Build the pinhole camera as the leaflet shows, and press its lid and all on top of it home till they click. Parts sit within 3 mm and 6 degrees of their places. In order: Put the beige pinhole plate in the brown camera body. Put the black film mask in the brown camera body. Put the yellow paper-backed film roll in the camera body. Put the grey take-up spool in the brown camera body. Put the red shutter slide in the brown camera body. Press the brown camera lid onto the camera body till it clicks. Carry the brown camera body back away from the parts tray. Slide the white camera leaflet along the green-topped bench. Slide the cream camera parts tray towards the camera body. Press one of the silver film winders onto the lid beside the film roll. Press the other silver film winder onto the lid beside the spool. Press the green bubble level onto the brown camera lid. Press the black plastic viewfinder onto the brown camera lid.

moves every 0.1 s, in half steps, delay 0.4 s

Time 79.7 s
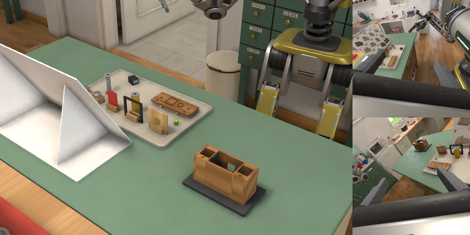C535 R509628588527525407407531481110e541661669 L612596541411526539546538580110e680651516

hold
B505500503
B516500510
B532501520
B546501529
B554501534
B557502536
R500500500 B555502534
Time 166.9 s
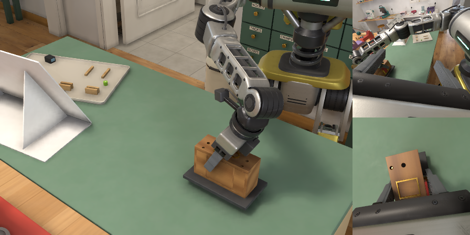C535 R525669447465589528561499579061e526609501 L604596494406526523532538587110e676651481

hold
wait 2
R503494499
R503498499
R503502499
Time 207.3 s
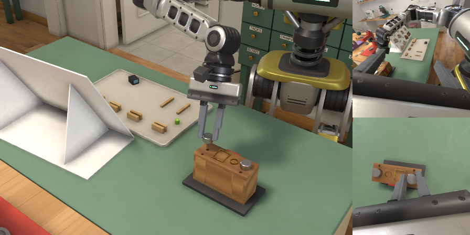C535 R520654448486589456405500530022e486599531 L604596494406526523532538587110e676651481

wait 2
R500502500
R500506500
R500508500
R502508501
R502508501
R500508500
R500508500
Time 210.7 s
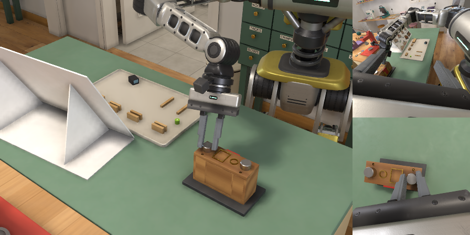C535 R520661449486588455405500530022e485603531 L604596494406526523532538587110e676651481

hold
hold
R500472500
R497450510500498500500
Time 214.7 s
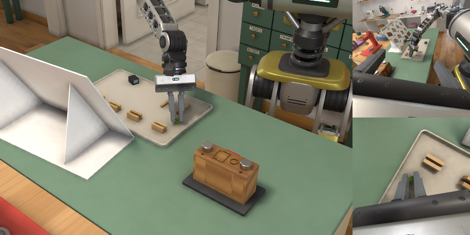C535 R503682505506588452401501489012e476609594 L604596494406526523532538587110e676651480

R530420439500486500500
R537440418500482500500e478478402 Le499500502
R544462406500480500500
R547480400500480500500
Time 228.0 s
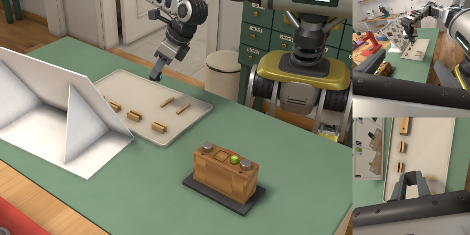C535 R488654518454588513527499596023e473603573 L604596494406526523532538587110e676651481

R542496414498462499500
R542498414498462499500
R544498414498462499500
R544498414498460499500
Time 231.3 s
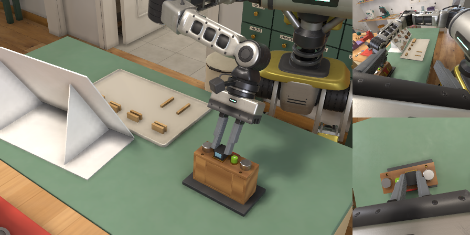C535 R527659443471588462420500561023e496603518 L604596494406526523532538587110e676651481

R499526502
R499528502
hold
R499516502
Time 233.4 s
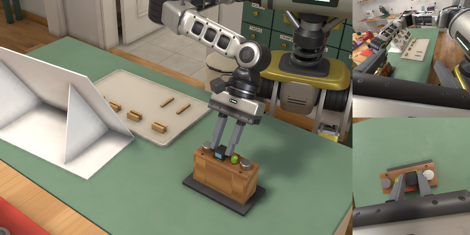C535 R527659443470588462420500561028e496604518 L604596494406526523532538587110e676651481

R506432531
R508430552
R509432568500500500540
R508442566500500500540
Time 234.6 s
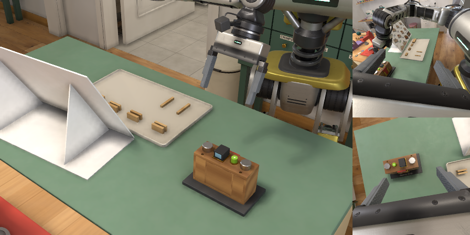C535 R530634461471588462421500561110e490592527 L604596494406526523532538587110e676651481

hold
R501502498
hold
hold
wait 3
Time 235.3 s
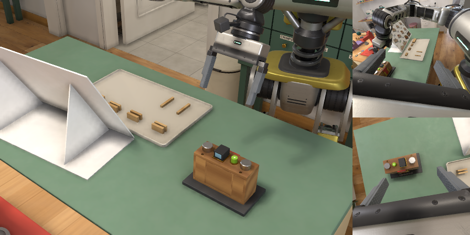C535 R530634461472588462420500561110e490592527 L604596494406526523532538587110e676651481

hold
hold
hold
hold
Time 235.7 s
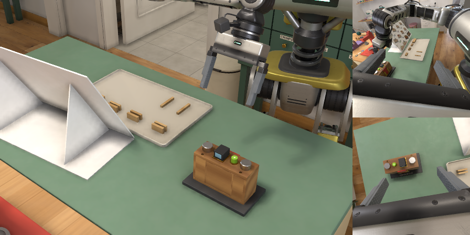C535 R530634461472588462420500561110e490592527 L604596494406526523532538587110e676651481

hold
hold
hold
hold
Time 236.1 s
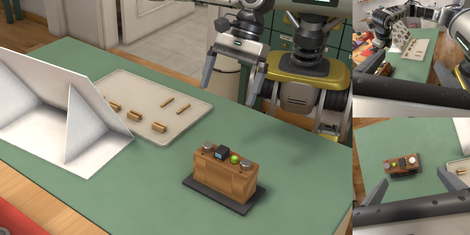C535 R530634461472588462420500561110e490592527 L604596494406526523532538587110e676651481

done
